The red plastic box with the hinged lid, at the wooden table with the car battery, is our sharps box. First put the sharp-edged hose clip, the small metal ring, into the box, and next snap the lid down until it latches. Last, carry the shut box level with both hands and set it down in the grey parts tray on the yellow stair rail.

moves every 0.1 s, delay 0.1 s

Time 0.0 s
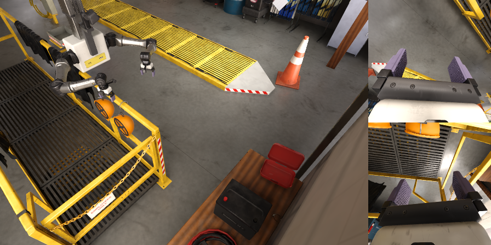C549 R351794565500600500591500459094e271764563 L419805654500600498404501527094e421777734

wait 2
R503499500499500499500
R506499499498499497500
R510498499496498495500e503494501
R514497499494497494500e502493501
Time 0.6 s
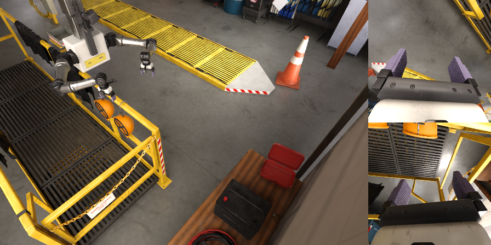C549 R354793565505600497591495460094e272763563 L419805654500600498404501527094e421778734

R518495499493495492500e503493501
R523493499491494490500e505488502
R526493499489493488500e504489502
R528488500488491487500e505487503
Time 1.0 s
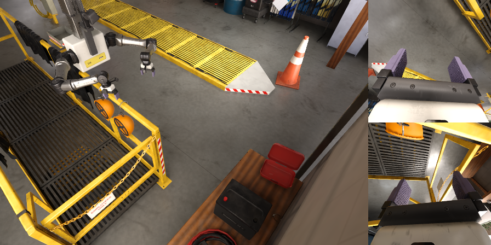C549 R362791564517598486592479468094e274760563 L419805654500600498404501527094e421777734

R531484501487490486500e507483504
R534482502485488484500e506484504
R536478504483485483500e507481505
R536475509482483483500e507479506
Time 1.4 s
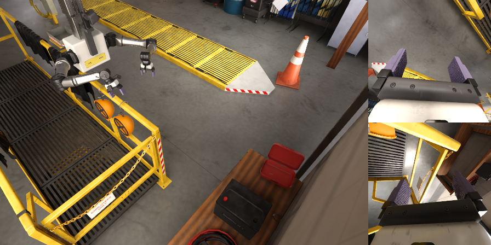C549 R376784565542586472589454491094e276754565 L419804654500600498404501527094e421777734

R536471513481480483500e505479506
R535470518480478483500e506479507
R532472522480476484500e505480507
R526479524483475486500e502482506
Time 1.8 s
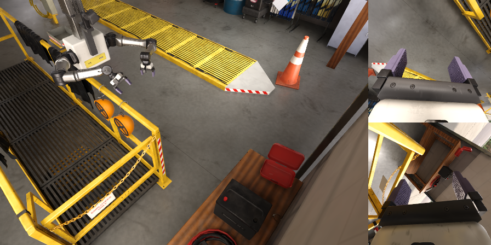C549 R392772571570563467571438532094e279744568 L419805654500600498404501527094e421777734

R521486524484474488500e500487504
R518482522478471487500e499489503
R517470520466469486500e499487504
R514462520456470486500e499483506
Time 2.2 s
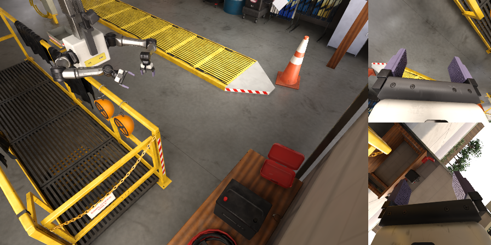C549 R401763581591539485536445575094e280738570 L419805654500600498404501527094e421777734

R509464522452471487500e499481507
R505470525451471489500e499481508
R500479527450471491500e499483508
R495487527450471493500
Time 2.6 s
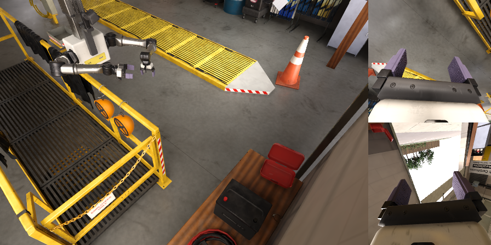C549 R405749592598519509489511599094e280730573 L419805654500600498404501527094e421777734

R492495524450472495500
R489503520451473497500
R486510515452473500500e498484508
R483515507454474502500
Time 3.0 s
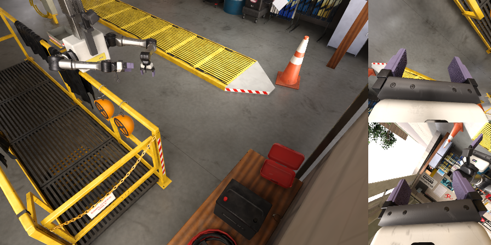C549 R401748602590529533457574551094e279722577 L419805654500600498404501527094e421777734

R482518499455476503500
R481518493457477505500
R480517488460479507500e497486509
R479516482462481508500e496489507
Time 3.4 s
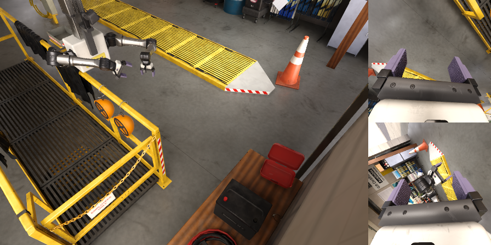C549 R392756600574558534447581476094e278715581 L419805654500600498404501527094e421777734

R479513477465483509500e497488508
R480510475468485510500e498488508
R481506474472487511500e498490507
R483503474475488511500e498491507
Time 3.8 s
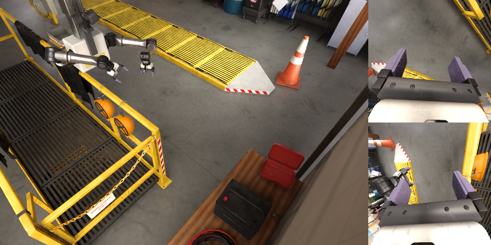C549 R383761590558580514450548428094e276710584 L419805654500600498404501527094e421777734

R484501476477490510500e499492507
R486500478480492509500e498493506
R488499481484494508500e498494505
R490498484488496506500e499495504
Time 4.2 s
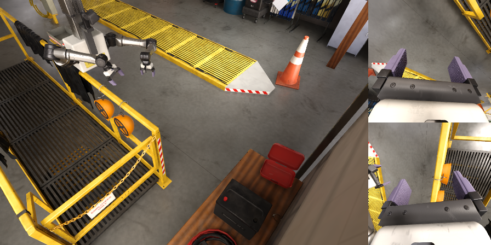C549 R376761580544589493457515411094e275707587 L419805654500600498404501527094e421777734

R492497488491497505500e498496503
R495498492494498503500
R498499496497499502500
R499500499499500501500
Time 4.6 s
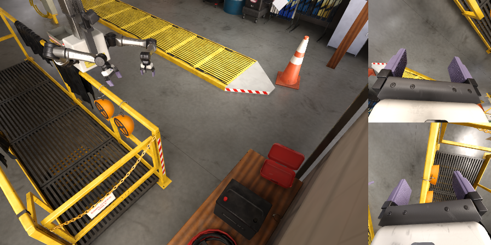C549 R373760575539591484461500408094e275705588 L419805654500600498404501527094e421777734

hold
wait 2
L501500498499498499500
L503500493498493498500e500496497
L505501488496487496500e501488497
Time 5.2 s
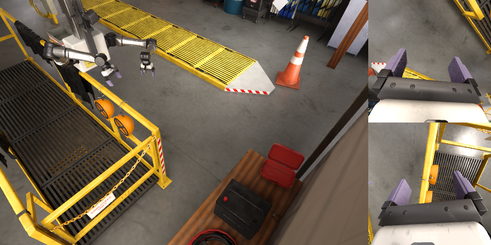C549 R373760575539591484461500408094e275705588 L419805653501600497403502524094e421777733

L509500483494482495500e501486495
L512499480492479494500e501483495
L514498477489476493500e501478494
L518497477487473492500e500479495
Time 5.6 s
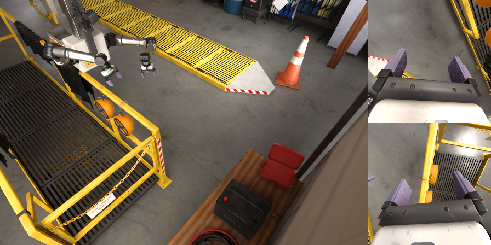C549 R373761575539591484461500408094e275706588 L424805645511599489401511495094e422769731

L520494477485472493500e499476494
L522493478483473493500e499475496
Re500502499 L523492481483474494500e498475497
L523490484483477495500e497474497
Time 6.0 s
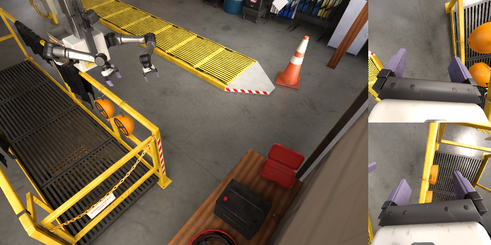C549 R373760575539591484461500408094e275704588 L433802635529592475413515452094e421758728

L522489488484481496500e497479499
L519488490485484497500e497480500
L516490493488487498500e497484500
L511492495491492499500e498489500
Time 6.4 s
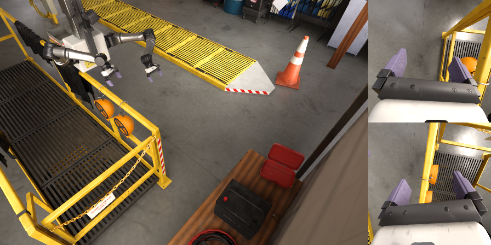C549 R373760575539591484461500408094e275705588 L441798631541585466430506429094e420751728

L506496498495496499500e499494501
L502499499498498500500
hold
hold
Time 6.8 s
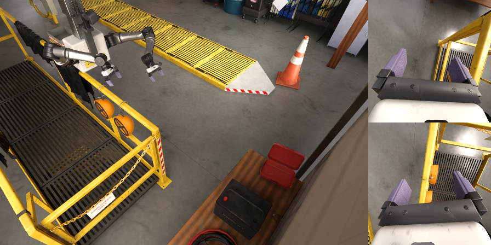C549 R373760575539591484461500408094e275705588 L444796629545581462436500423094e419748728

hold
hold
B502500500
B506500499
L501499500 B510500498
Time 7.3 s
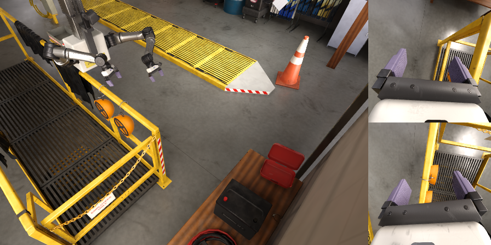C549 R373761575539591484461500408094e275705588 L444796629545581462436500423094e420748727

B515500498
B519500497
B523500496
B527500496
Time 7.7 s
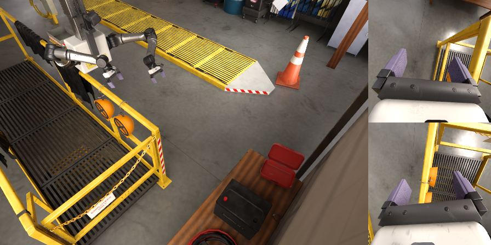C549 R378761569539591483460500408094e279705584 L449796623545581462435500424094e424748722

B531501495
B534501494
B538500494
B542501494
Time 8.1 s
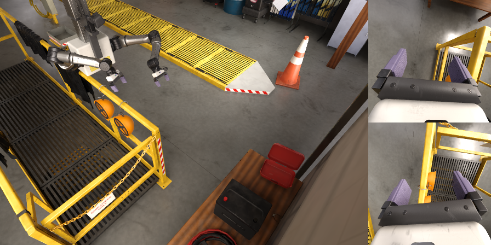C549 R387761556538591483458500409094e289705572 L460796609544581461434500425094e438748707

B545502493
B548501492
B552502491
B555503491
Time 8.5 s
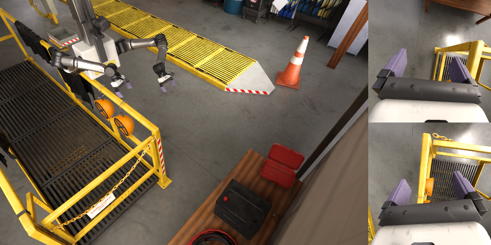C549 R398761542538591482456500410094e299705561 L471796593543581460432500426094e449748695

B557503491
B560503491
B563504490
B565505489
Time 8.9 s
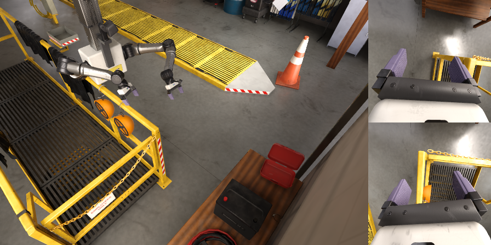C549 R413761522537591481454500411094e314705545 L488796571542581459430500428094e468748674

B567506489
B568506489
B569506489
B571508489
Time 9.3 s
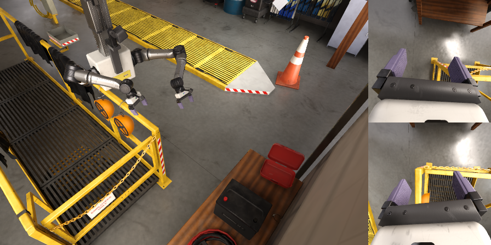C549 R432761496537591479451500413094e336705520 L509796541540581457428500431094e496748642

B572509489
B573509488
B574510488
B574511488
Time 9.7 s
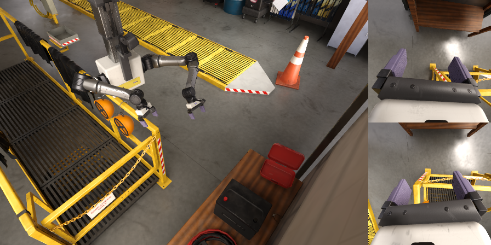C549 R449760474536591478448500415094e351705504 L527796518539581456425500433094e514748622

B574511488
B574512488
B573513488
B572513488
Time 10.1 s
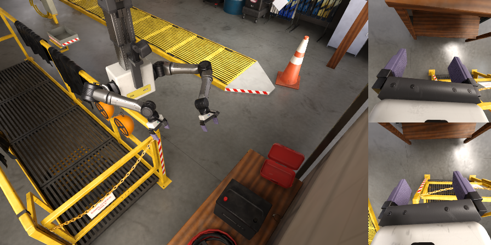C549 R470760446535591477444500417094e376705477 L550796486537581455423500437094e544748587

B571513489
B569514489
B568515489
B567514489
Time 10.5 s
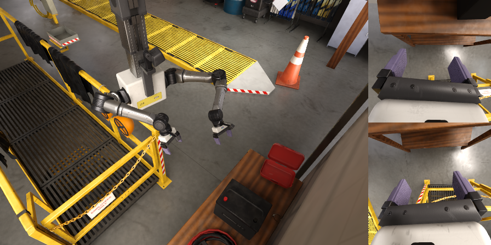C549 R489760422534591475441500419094e395705457 L570796460536581453421500439094e567748561

B565514489
B563515490
B560515490
B558515491
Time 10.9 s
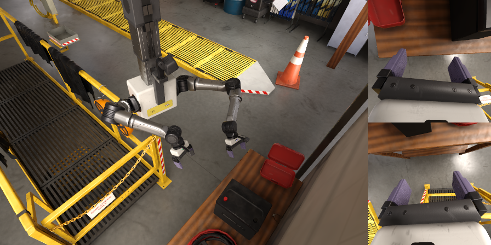C549 R503760403534591475439500421094e409705442 L585796438534581452419500441094e583748543

B555514491
B552514491
B549514492
B546513493
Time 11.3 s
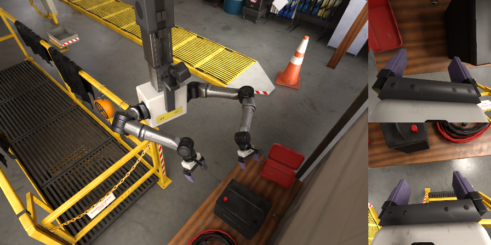C549 R519760383533591474437500422094e428705423 L602796415533581451417500444094e605748517

B542512493
B539511493
B536511494
B532510495
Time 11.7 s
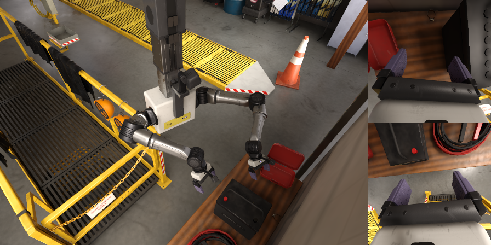C549 R528760371532591473435500424094e436705413 L612796402532581451416500446094e615748505

B528509495
B524508496
B520506496
B516505497
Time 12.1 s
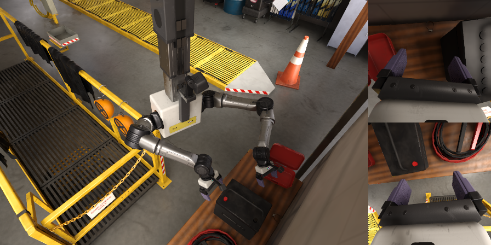C549 R535760362532591472434500425094e445705405 L619796391531581450415500447094e625748494

B512504498
B509503499
hold
hold
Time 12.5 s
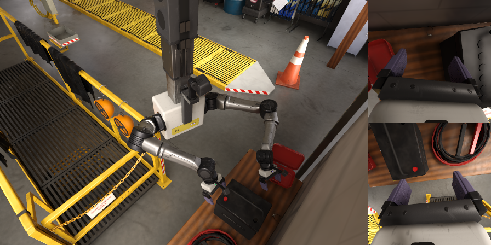C549 R538760358532591472434500425094e448705401 L623796387531581450415500447094e630748488

hold
hold
hold
hold
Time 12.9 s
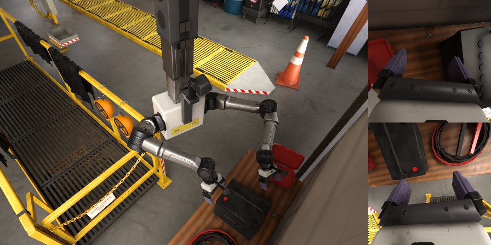C549 R538760358532591472434500425094e448705401 L622796387531581450415500447094e629748488

hold
L503506496499500499463
L506513491498500499500
L510521485497499498500
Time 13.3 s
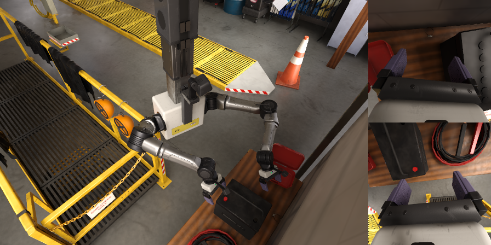C549 R538760358532591472434500425094e448705401 L624799385532580449415500447094e629750487

L513527481496499497500
L515531477495499497500
L517533475495499497500
L517535475495499497500
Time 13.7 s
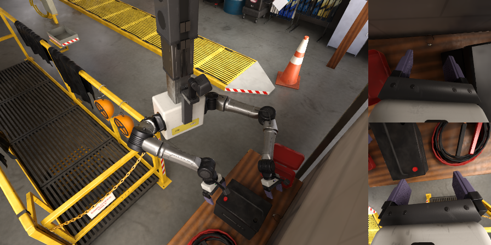C549 R538760358532591472434500425094e448705401 L629810377535576445416500446064e628756482

L516534476495499496500e488522479
L515530478495499497500
L512525481495499497500
L509518487
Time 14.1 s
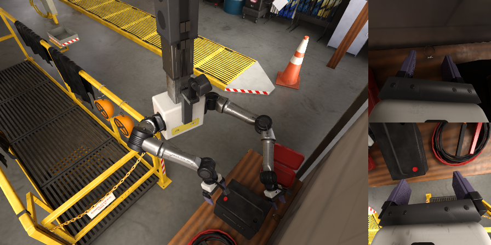C549 R538760358532591472434500425094e448705401 L637825366540570440417500444057e621769472

L505511493498499499500
L503505497
hold
hold
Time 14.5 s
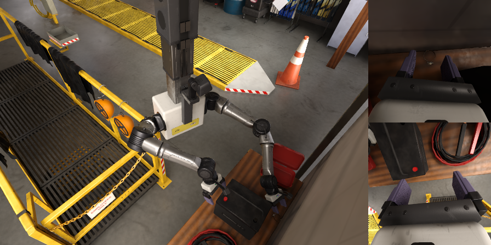C549 R538760358532591472434500425094e448705401 L638828364541568439417500444057e620771470

hold
L501507496
L503515491
L503523488
L504526487500501499500
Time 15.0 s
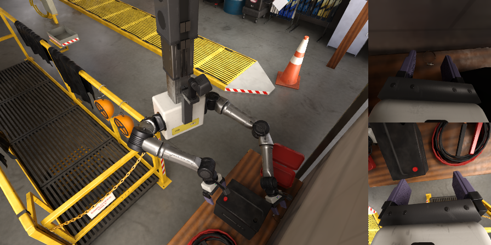C549 R538761358532591472434500425094e448705401 L639832362541568440417500444057e618774468

L504525489
L504521492
L503517495
L502512497
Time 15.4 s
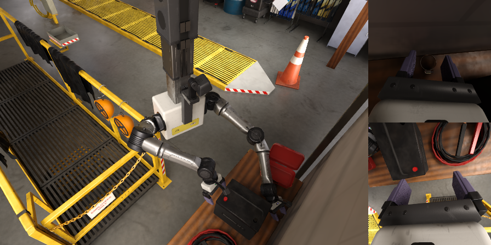C549 R538760358532591472434500425094e448705401 L640843357541568439417500444057e609784461

L501506499
hold
hold
L500502500
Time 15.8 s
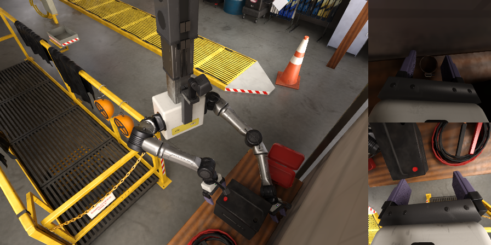C549 R538760358532591472434500425094e448705401 L641846357541568439417500445057e608785460

L500504500
L500506500
L500506500
L500506500
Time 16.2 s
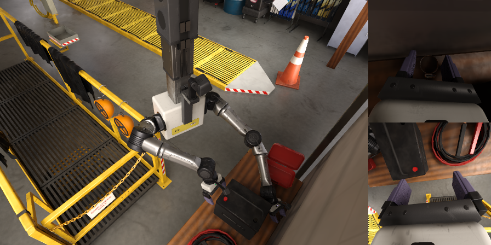C549 R538760358532591472434500425094e448705401 L641847357541568439417500444057e608786460

L500506500
L500500500
hold
hold
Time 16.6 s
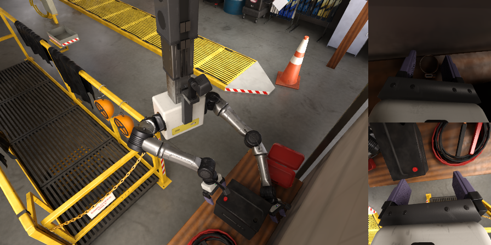C549 R538761358532591472434500425094e448705401 L641848357541568439417500445057e608787460

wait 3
L500500500500500500493
hold
hold
L501500500500500500493
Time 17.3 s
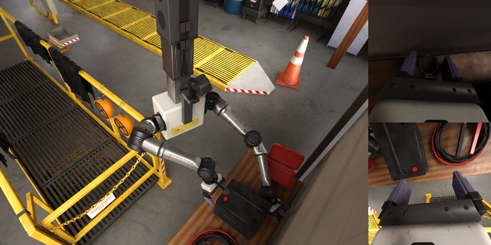C549 R538760358532591472434500425094e448705401 L641848357541568439417500445052e608787460

hold
L500500500500500500493
hold
L500500500500500500493
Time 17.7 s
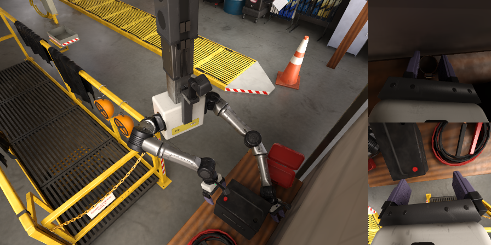C549 R538760358532591472434500425094e448705401 L641848357541568439417500445041e608787460

hold
hold
L499498501
L498491503
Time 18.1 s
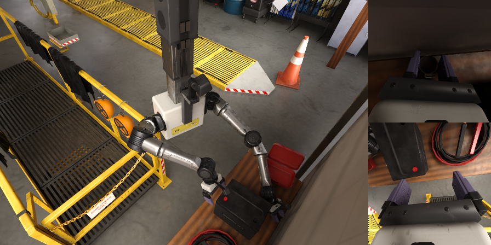C549 R538760358532591472434500425094e448705401 L641848357541568439417500445041e608787460

L496483506
L493475511501499500500
L489470517502499501500
L483472524504498503500
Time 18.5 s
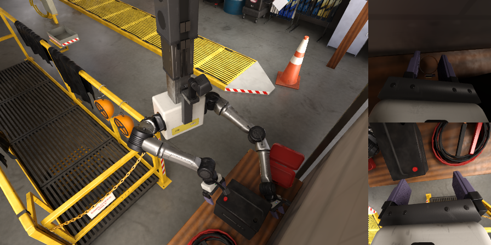C549 R538760358532591472434500425094e448705401 L638839360541568440417501444041e613781464

L478477531506497505500
L474482535507497506500e519476523
L473486537508496506500e516478520
L475489534508496506500e511484516
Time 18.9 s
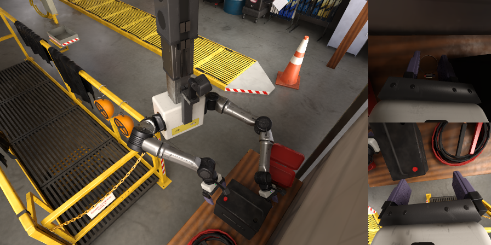C549 R538761358532591472434500425094e448706401 L627828376539577449420500440041e625768476

L479491529507496506500e508489512
L485494520505497504500e505493508
L491497512503499502500e502495503
L495498505502500501500e501498502
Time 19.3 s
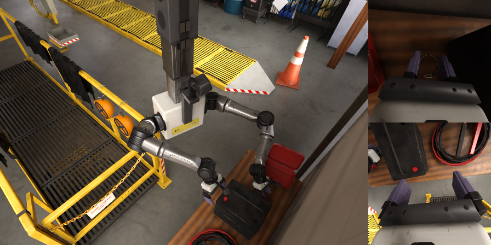C549 R538761358532591472434500425094e448705401 L620826386536582456423500437040e627764480

hold
hold
hold
B500500502
B502501511
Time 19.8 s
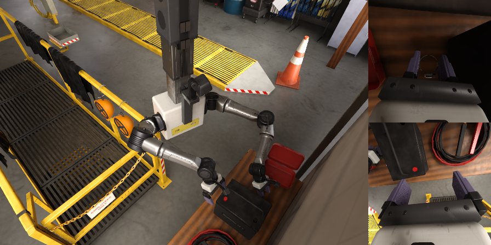C549 R538760358532591472434500425094e448705401 L620825386536583457423500437040e627764481

B505502527
B509502544
B511503556
B513503562
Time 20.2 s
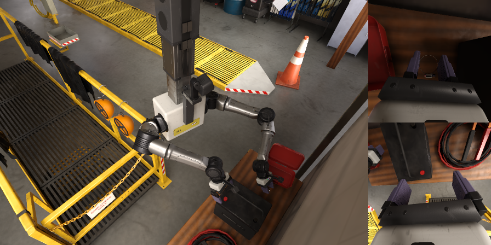C549 R551761361534591475440500420094e458705397 L630825395539583460428500431040e631764490

B513502563
B512502559
B509501548
B506501533
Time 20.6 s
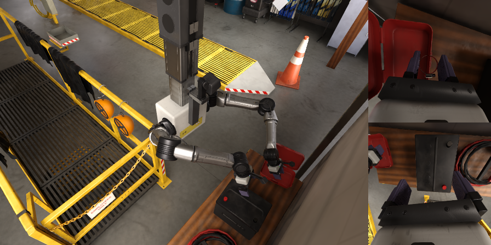C549 R584760372538591482458500409094e489705387 L655825421546583468443500418040e636764516

B503500515
hold
hold
hold
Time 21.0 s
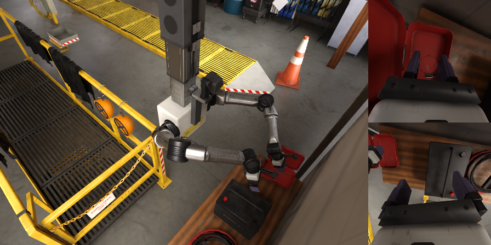C549 R591760375539591484462500408094e492705387 L659825427547583471447500415040e636764520

hold
hold
hold
L500508500
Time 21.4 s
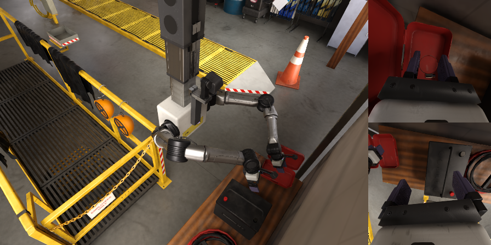C549 R590760374539591484461500408094e492705387 L659825427548583471447500415040e636764519

L500517499
L499527499
L498533498
L498533498
